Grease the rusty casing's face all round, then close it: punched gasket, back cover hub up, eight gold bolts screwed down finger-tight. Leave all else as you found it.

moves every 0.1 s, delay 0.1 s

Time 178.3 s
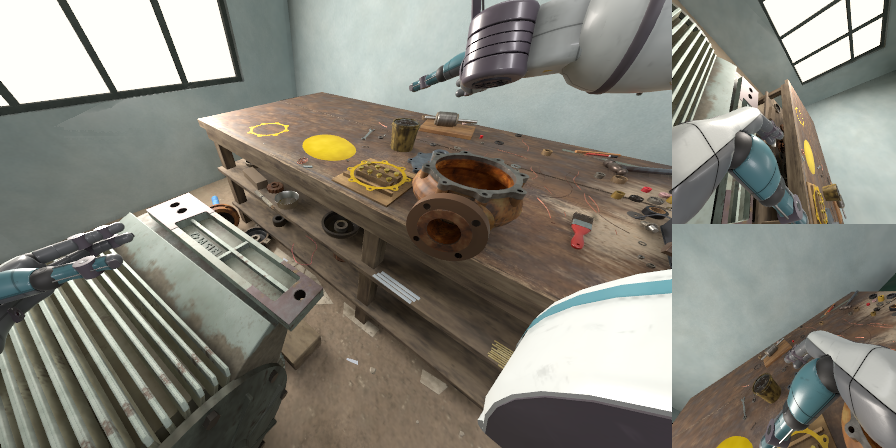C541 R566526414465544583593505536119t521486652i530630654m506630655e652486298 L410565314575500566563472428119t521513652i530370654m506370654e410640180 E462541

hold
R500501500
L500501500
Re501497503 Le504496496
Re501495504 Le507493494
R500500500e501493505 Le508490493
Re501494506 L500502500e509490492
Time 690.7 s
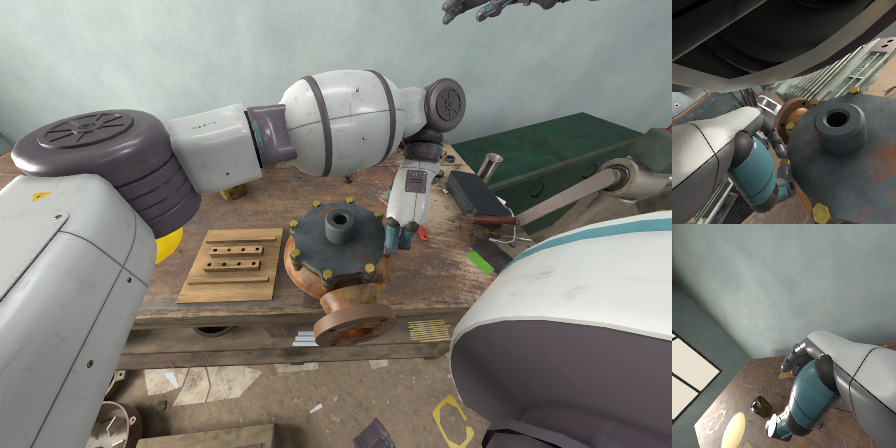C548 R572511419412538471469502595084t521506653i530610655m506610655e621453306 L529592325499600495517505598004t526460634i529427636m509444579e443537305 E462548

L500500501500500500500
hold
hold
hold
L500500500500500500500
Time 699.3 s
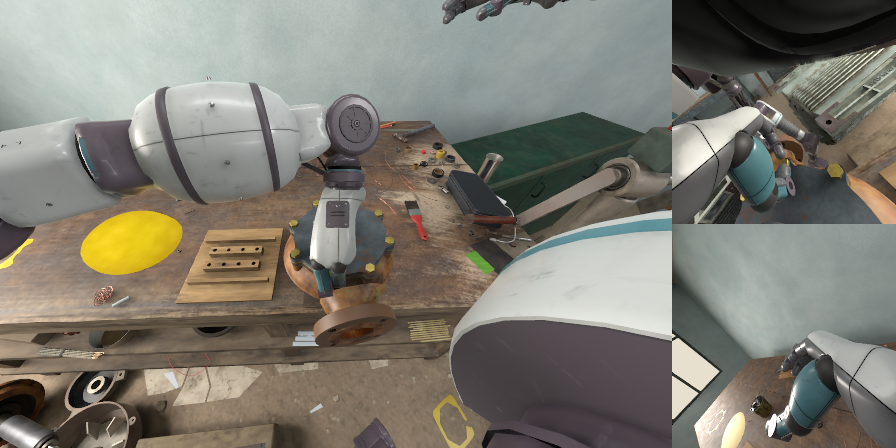C548 R572511419412538471469502595084t521506653i530610655m506610655e621453306 L497593305500600495513505599003t527459634i527427637m509445579e407533290 E462548

L499501502500520502500
L498501502500509501500
Lt499481490i505521486m500499499
hold
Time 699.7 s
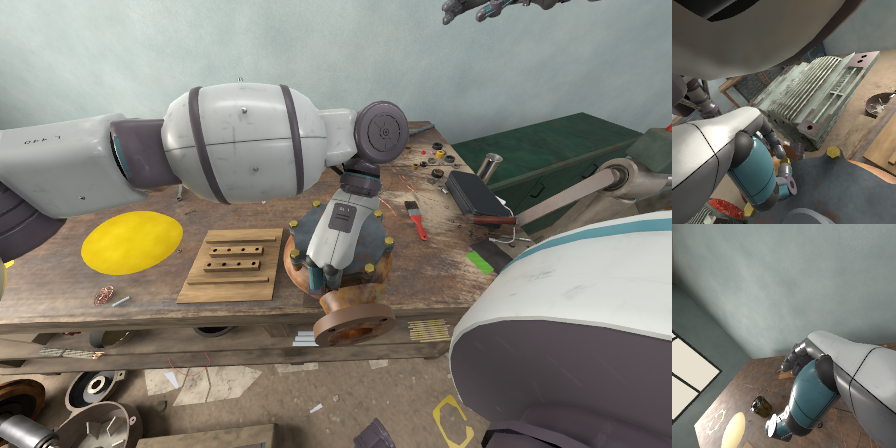C548 R572511419412538471469502595084t521506653i530610655m506610655e621453306 L498593305498600495530505595003t527459634i526426637m509444579e411533293 E462548

hold
L499500501500500500500
hold
hold
hold
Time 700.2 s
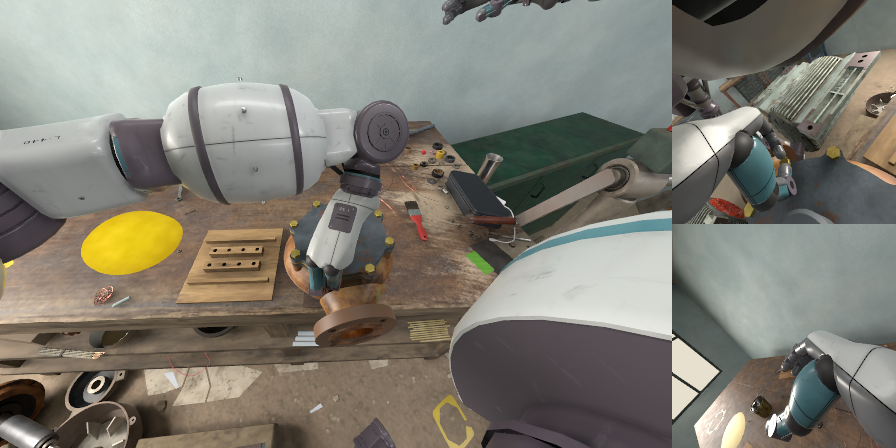C548 R572511419412538471469502595084t521506653i530610655m506610655e621453306 L498593305498600495530505595003t527459634i526427637m509444578e411533293 E462548

Lt499488494i503514492
Lt500498499i501503499
Lt500501500i500499500
hold
Lt500502500i499499500
Lt500502500i499498500
Lt500505500i499495500
L501501500t499507500i499491499m500501506
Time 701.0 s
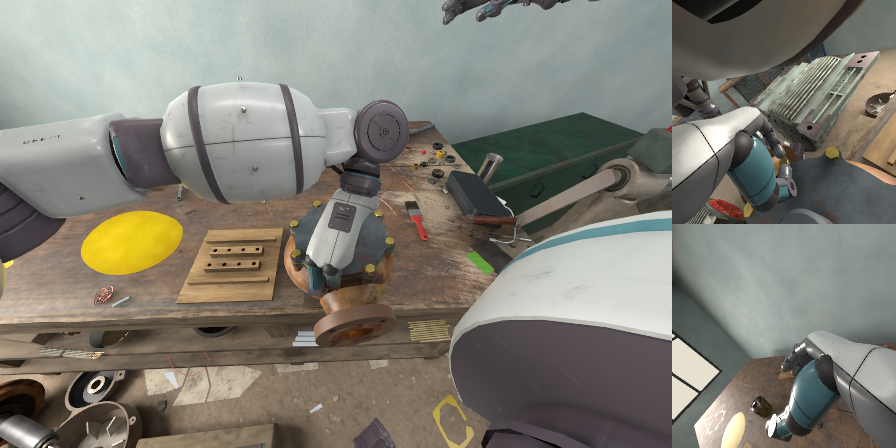C548 R572512419412538471469502595084t521506653i530610655m506610655e621453306 L497593305498600495530505595007t527461634i526424637m509444578e411533292 E462548

Lt498505500m500501507
Li500496499m500500507
Lt498500499i500500499m500500507
Lm500500506
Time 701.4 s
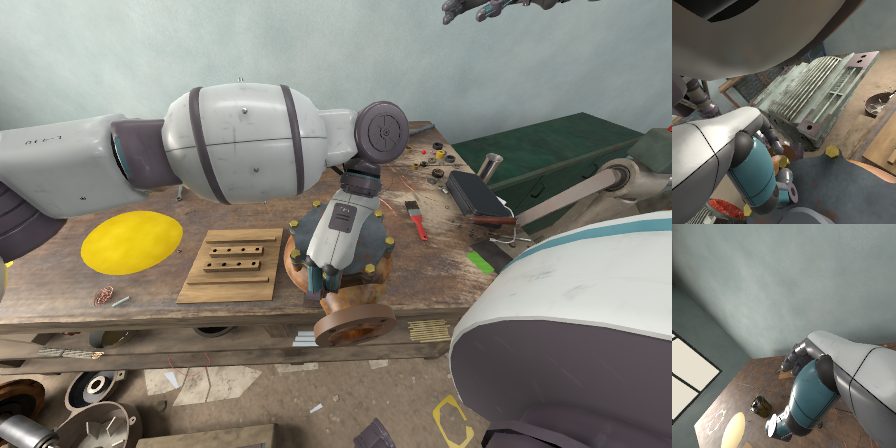C548 R572512419412538471469502595084t521506653i530610655m506610655e621453306 L498593305498600495530505595016t525466634i526416636m509445586e411533292 E462548

L500499500m500501506
L499496501
L499492501
L499488501500501500500e502484500
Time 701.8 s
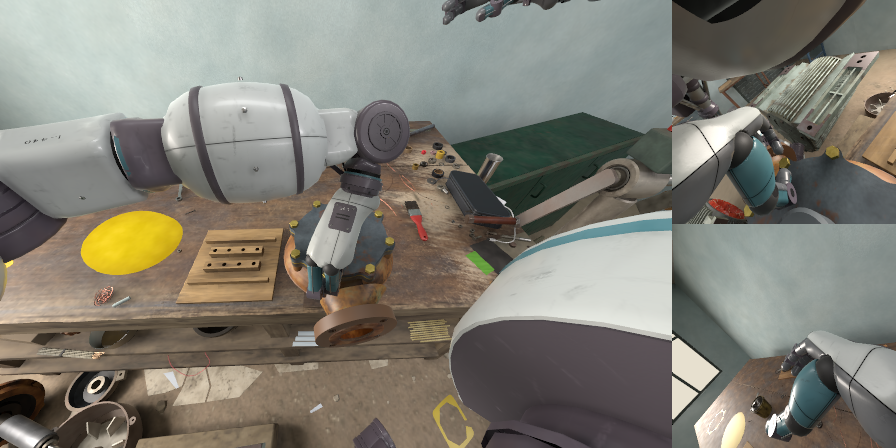C548 R572512419412538471469502595084t521506653i530610655m506610655e621453306 L497592305498600495530505595015t524466633i526417635m509446592e411532292 E462548

L500484502500496501500e501469498
L501478505500485501500e495467494
L502476510500472500500e488476490
L503481517500461499500e481489487
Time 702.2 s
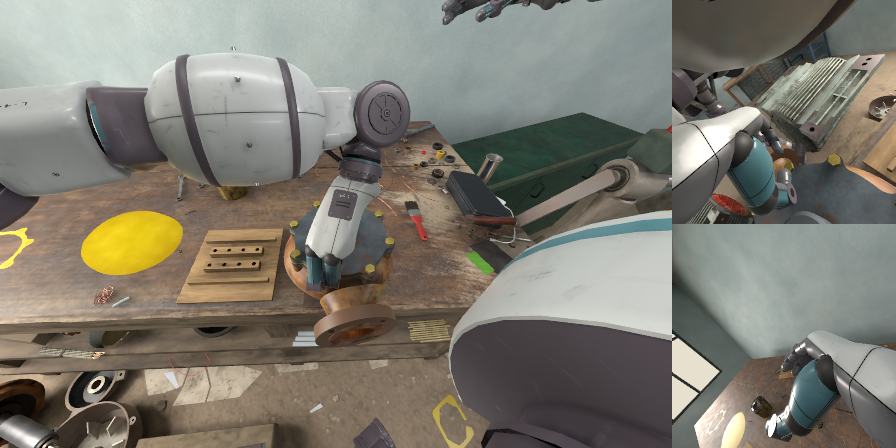C548 R572512419412538471469502595084t521506653i530610655m506610655e621453306 L498584307498600495518505598014t524466633i526417635m509446593e409521290 E462548

L504486524501455499500e477502486
L506491530501453498500e476509486
L507494534501452498500e478505486
L508495538500452498500e481497486
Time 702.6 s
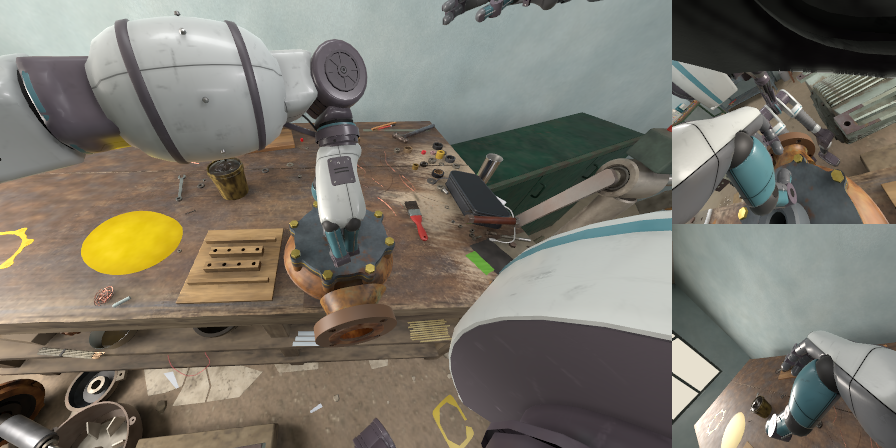C548 R572511419412538471469502595084t521506653i530610655m506610655e621453306 L500579317501600495458505591014t524466633i526417635m509446593e401521285 E462548

L509497540501452499500e482495486
L509499542502452499500e484490486
L508502542502452498500e484487485
L507501543502452498500e488480486
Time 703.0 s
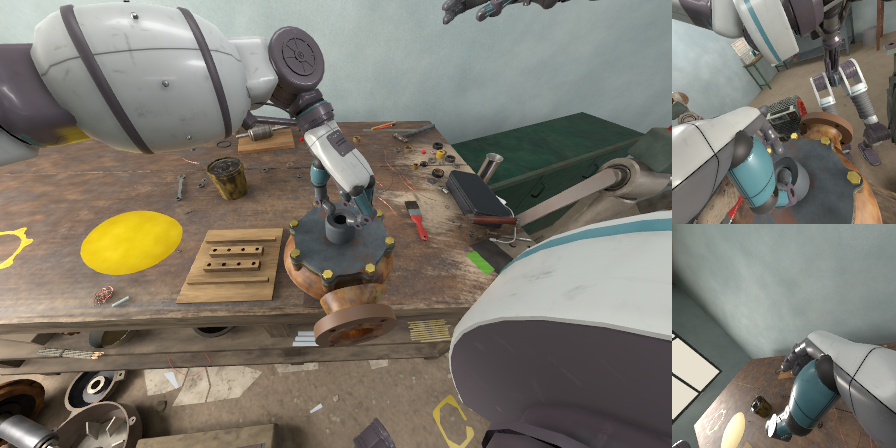C548 R572512419412538471469502595084t521506653i530610655m506610655e621453306 L504578334502600496411504545014t524466633i526417635m509446593e396516280 E462548

L507505539502452498500e493473487
L507504537503452499500e499460487
L506506531503455499500e508447487
L505506524503461499500e519438489
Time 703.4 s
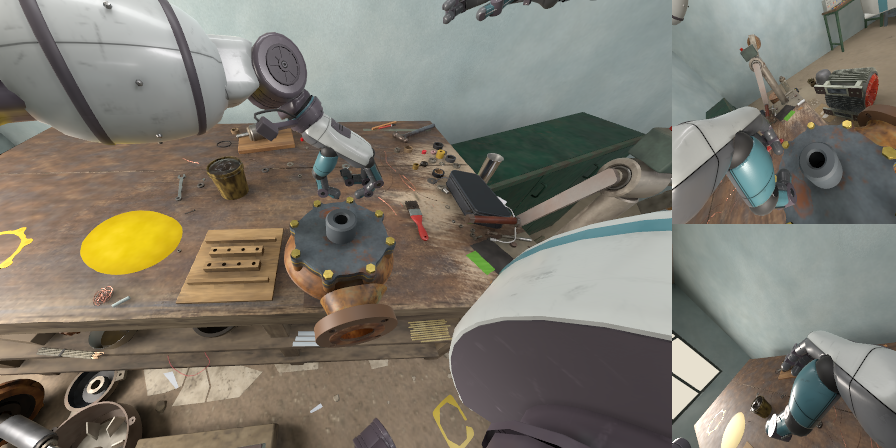C548 R572511419412538471469502595084t521506653i530610655m506610655e621453306 L506579350504600499402503480014t524466633i526417635m509446593e397500276 E462548

L503509517502465499500
L502510513502469500500
L501516509502473500500e554436495
L500520507502477500500e567440497
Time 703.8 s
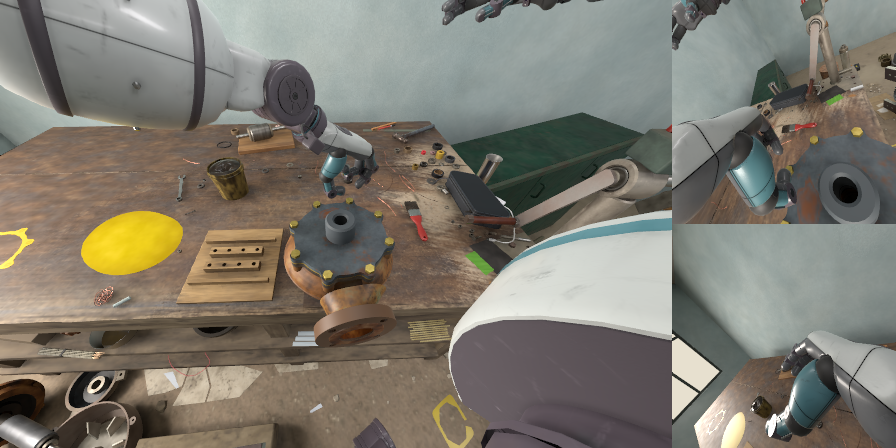C548 R572512419412538471469502595084t521506653i530610655m506610655e621453306 L508583357504600501422503438014t524466633i526417635m509446593e413475274 E462548

L499519504501482500500e567450498
L498510502e546468498
L499504500501497500500e521486498
L498501500e508495499
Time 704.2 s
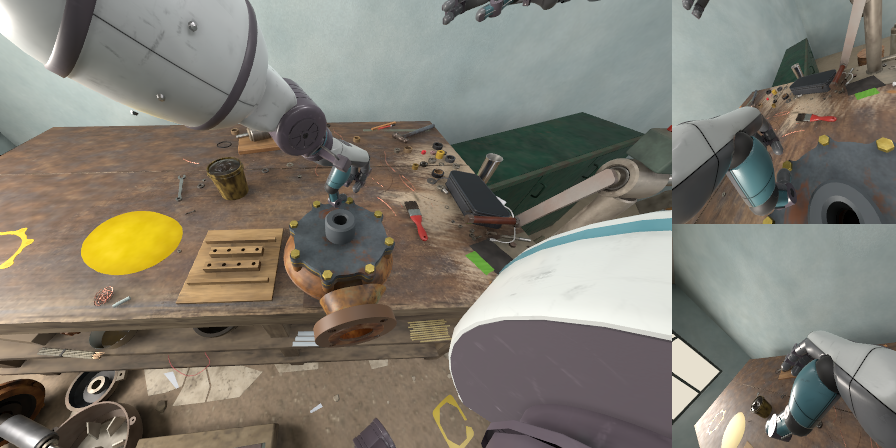C548 R572512419412538471469502595084t521506653i530610655m506610655e620454306 L507588359503600503436504424014t524466633i526417635m509446593e429463273 E462548

Le504497499
hold
hold
hold
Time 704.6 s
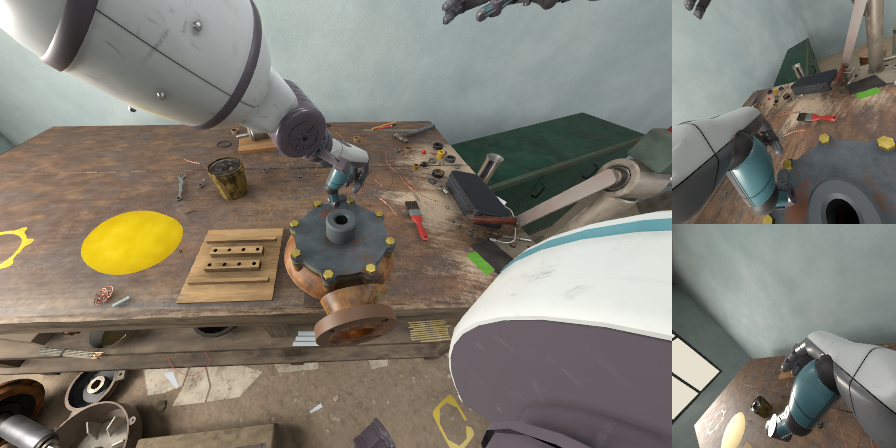C548 R572511419412538471469502595084t521506653i530610655m506610655e621453306 L508588359504600503436505424014t524466633i526417635m509446593e431462273 E462548

hold
L501505503e500505505
L502511506e501510509
L502514505e504509509
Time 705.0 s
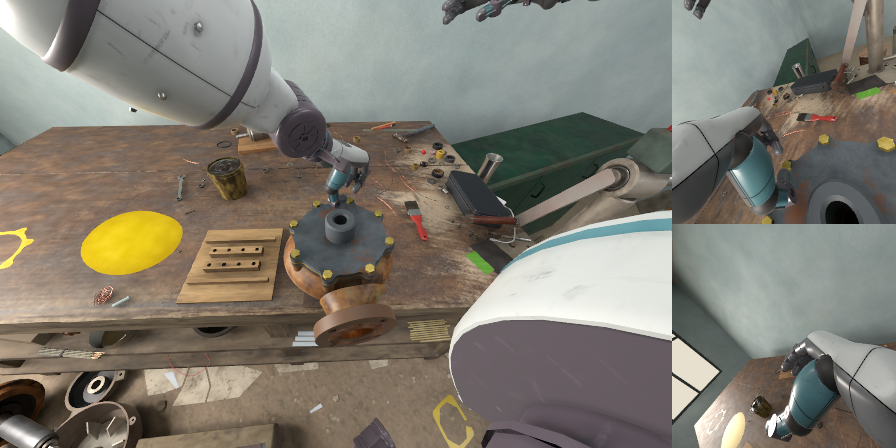C548 R572512419412538471469502595084t521506653i530610655m506610655e621453306 L508589359504600503436505424014t524466633i526417635m509446593e431464275 E462548

L501512502e507504506
L501507500e507500503
Le504499501
hold
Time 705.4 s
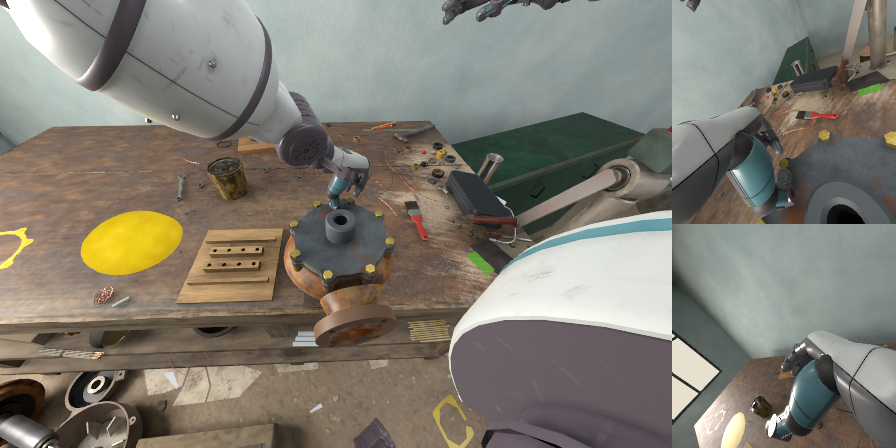C548 R572512419412538471469502595084t521506653i530610655m506610655e621453306 L508593360504600503436505424014t524466632i526417635m509446593e432465277 E462548

Lt501500501
hold
Lt500498501i500503500
Lt500496501i501505500
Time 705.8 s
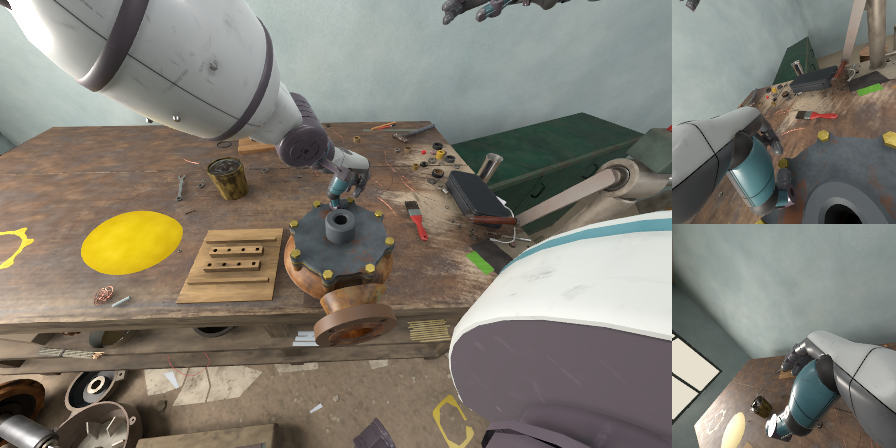C548 R572512419412538471469502595084t521506653i530610655m506610655e621453306 L508593360503600503436505424014t524466632i526417635m509446593e432465277 E462548

hold
Li501505500
Lt500501500i500505500
Lt500504500i500505500
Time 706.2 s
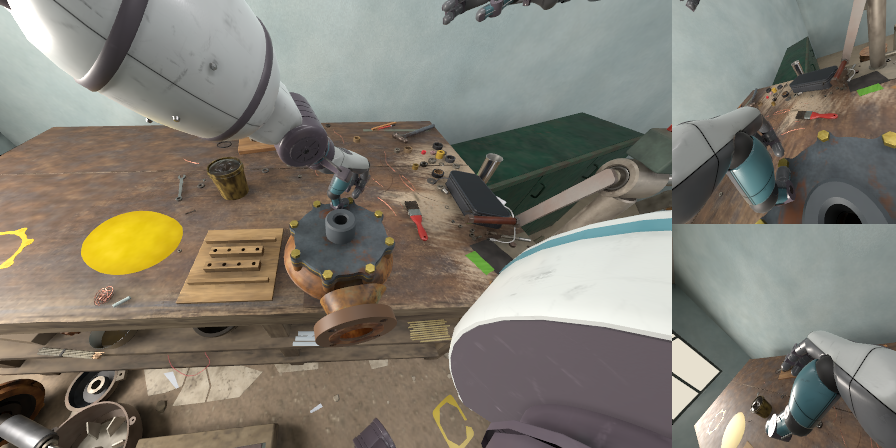C548 R572511419412538471469502595084t521506653i530610655m506610655e621453306 L508593360503600503436505424007t524462633i527423635m509446593e432465277 E462548

Li500505500
Lt500503501i501505500
Li500502500
Lt501494499i501506497m500500498
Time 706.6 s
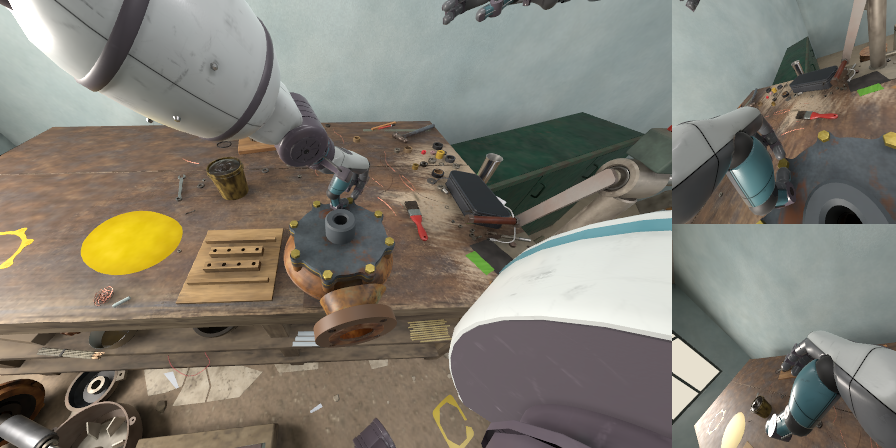C548 R572512419412538471469502595084t521506653i530610655m506610655e621453306 L508593360503600503436505424007t524465632i527428636m509446593e432465277 E462548

Lt501487495i502512492m500501496
Lt502481493i504517489
L501501499500503500500t502483493m500500496
L502502500500509500500t502481493i503517491m500500496
L502502500500513500500i504518490m500500496
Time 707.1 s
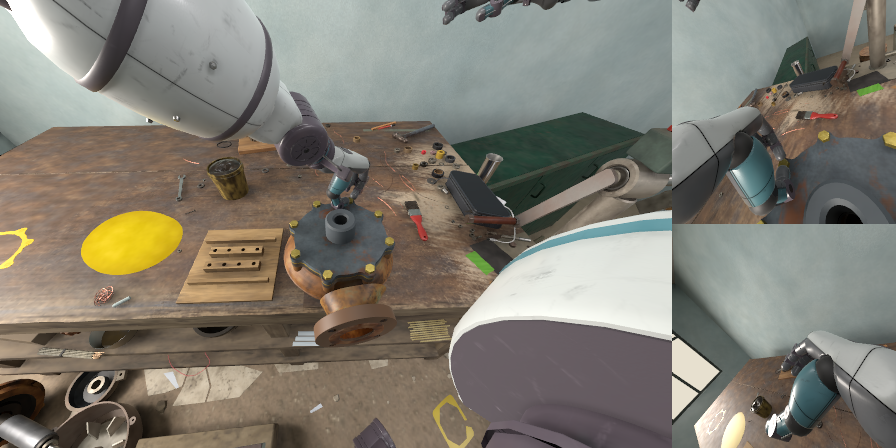C548 R572512419412538471469502595084t521506653i530610655m506610655e620453306 L508593360503600503434504425003t524462632i527431634m509446588e423472278 E462548

L501501501500514499500t503481491m500500496
L503502501500517500500t502481491m500500496
L503502501500522500500
L502501501500525499500m500500496
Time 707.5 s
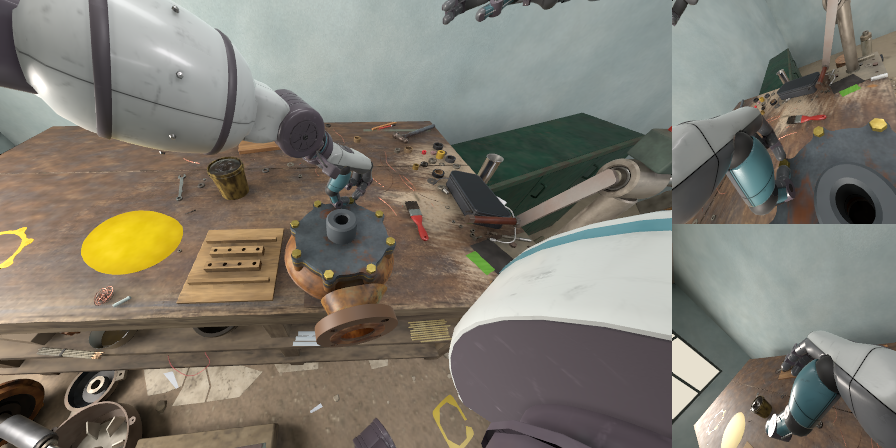C548 R572511419412538471469502595084t521506653i530610655m506610655e621453306 L509593360503600502419504441003t524462633i527431635m509446583e404497280 E462548

L502501501499526498500
L502501502499527499500e494556510
L502501502499525500500m500498499
L502501502500515500500
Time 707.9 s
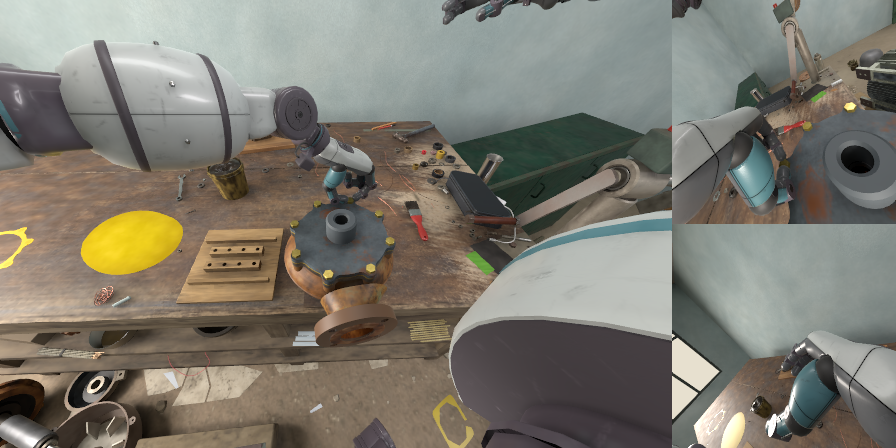C548 R572512419412539471469502595084t521506653i530610655m506610655e621453306 L509594360505600501404505474003t525462633i527431636m509446579e399521284 E462548

L501501502500506499500
hold
hold
L501501502500510500500
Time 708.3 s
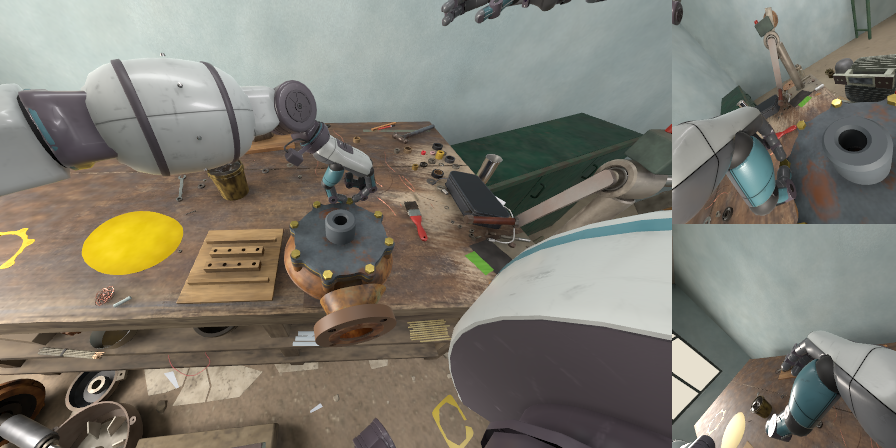C548 R572512419412538471469502595084t521506653i530610655m506610655e621454306 L509594360505600500402505483004t525462633i527431636m509444579e399524284 E462548

L501501502500521501500
L502500503499530500500e522536518
L502500503499536500500e530538521
L502500503499539500500
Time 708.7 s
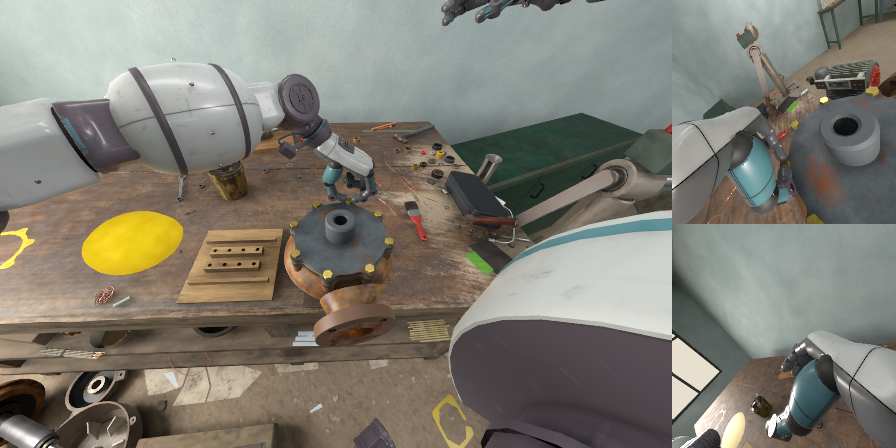C548 R572512419412539471469502595084t521506653i530610655m506610655e621453306 L509593360505600499401505513004t527462634i527431636m509444579e406535290 E462548

L502500503499539501500
L501500503499535501500e540504520
L501501502499528501500t498481490i504520486
L500501502499517501500
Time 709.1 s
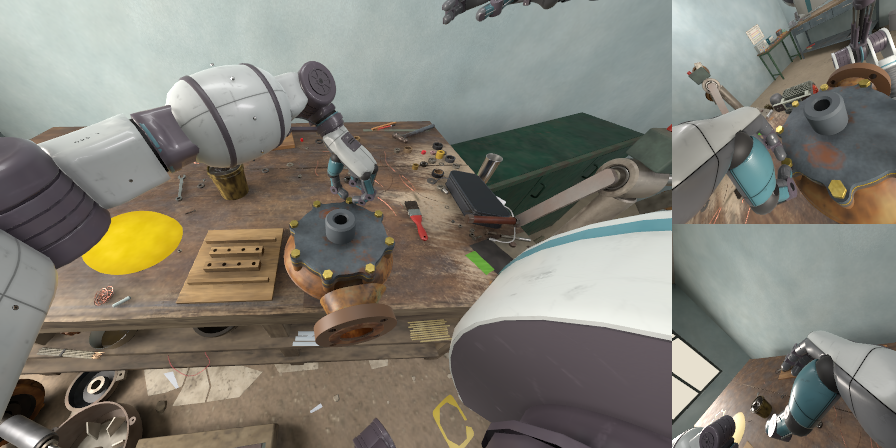C548 R572511419412538471469502595084t521506653i530610655m506610655e621453306 L510593359504600497419505559004t526461633i527429637m509444579e420539297 E462548

hold
hold
Lt504484492i503520486
hold
